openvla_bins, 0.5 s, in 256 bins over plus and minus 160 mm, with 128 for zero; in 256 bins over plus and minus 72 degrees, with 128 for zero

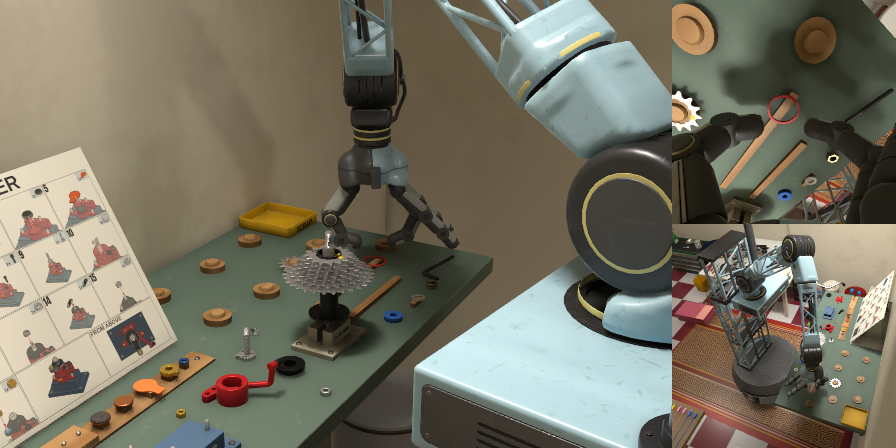R 64 34 1507, 3 93 36, 100 -5 3, 41, tips 0 -33 158, 30 125 157, 0 31 160, -30 124 157. Camera 618, 0 -93 -36

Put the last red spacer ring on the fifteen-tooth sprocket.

128 144 135 128 128 128 68 128 128 128 128 128 128 128 128 128 128 128 128
